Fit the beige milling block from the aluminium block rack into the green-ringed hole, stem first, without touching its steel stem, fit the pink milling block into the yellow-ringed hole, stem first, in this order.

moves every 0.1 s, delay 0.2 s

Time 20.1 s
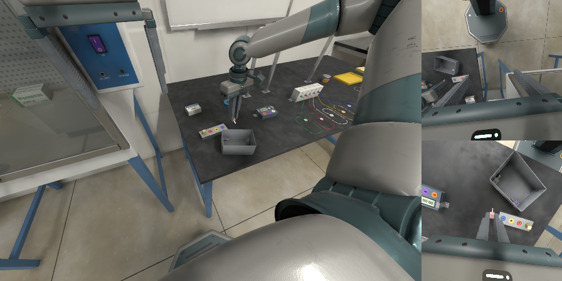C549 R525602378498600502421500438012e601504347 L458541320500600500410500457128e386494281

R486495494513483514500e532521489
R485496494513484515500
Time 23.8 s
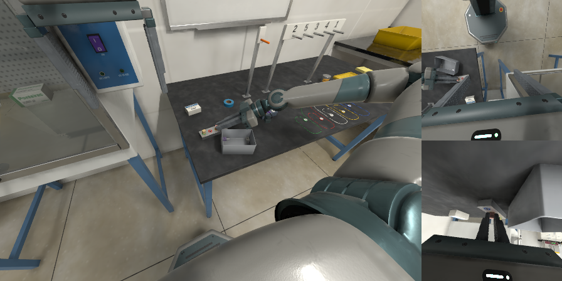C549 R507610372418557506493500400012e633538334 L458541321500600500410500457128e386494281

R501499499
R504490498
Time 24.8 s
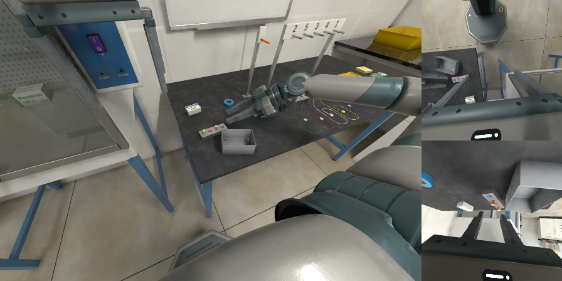C549 R520592371418557507491501400049e645548318 L458540321500600500410500457128e385494281

hold
hold
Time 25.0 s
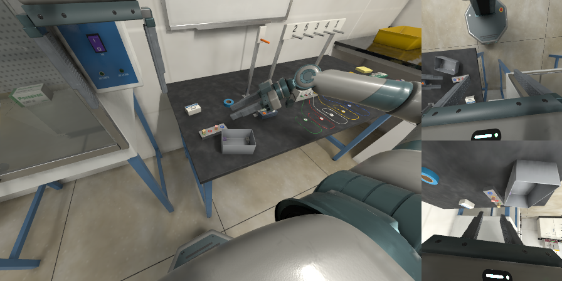C549 R523588371418557507491500400049e646551316 L458541321500600500410500457128e385494281

hold
hold
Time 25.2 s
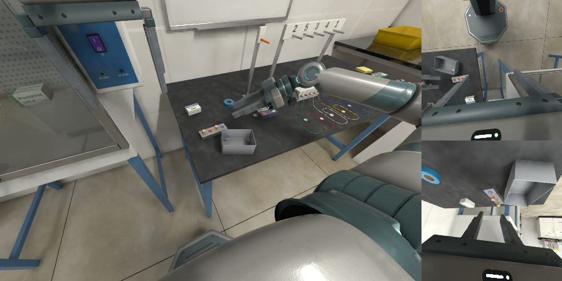C549 R523587371418557507491500400049e646552315 L458541321500600500410500457128e385494281

hold
hold
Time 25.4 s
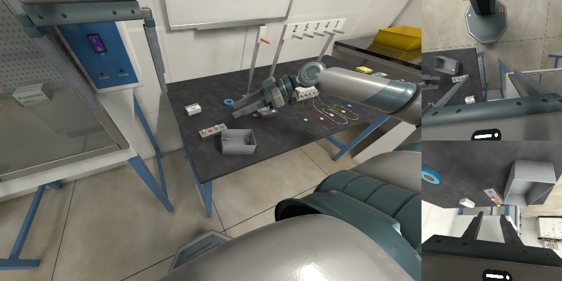C549 R523587371418557507492500400049e646552315 L458541321500600500410500457128e385494281

hold
hold
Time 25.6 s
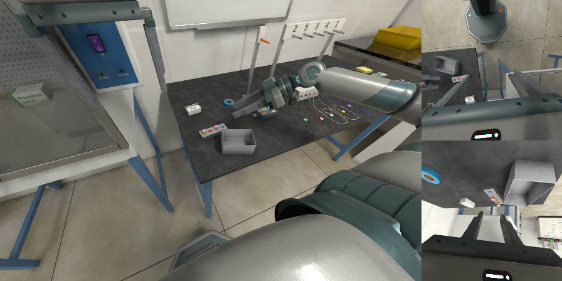C549 R523587371418557507492500400049e646552315 L458541321500600500410500457128e386494281

hold
hold
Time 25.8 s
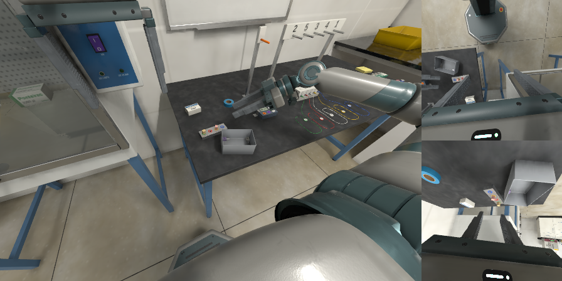C549 R523587371418557507492500400049e646552315 L458541321500600500410500457128e386494281

hold
hold
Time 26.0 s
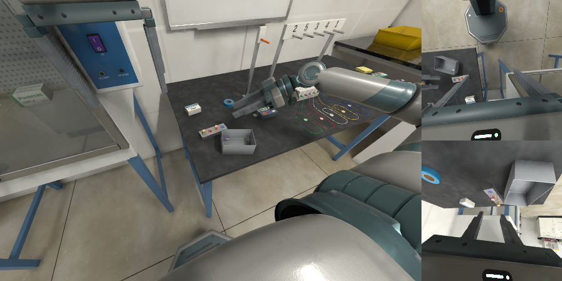C549 R523587371418557507492500400049e646552315 L458541321500600500410500457128e386494281

done
